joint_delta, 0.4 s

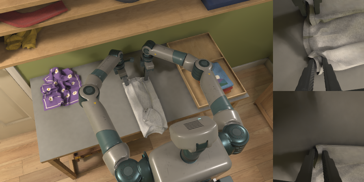R joints 79 14 -84 59 -89 89 -43, 710 -62 816, -16 12 -98, -99 3 16, 20. L joints 87 15 -103 59 108 -78 -49, 712 73 817, -17 -15 -97, -99 2 17, 20. Torso joints 657. Base. Camera -108 260 2191, 47 -15 -87, -31 -95 -1

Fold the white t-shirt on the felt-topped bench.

R497493503479519521490489 L494495505484517476491490 B500500500
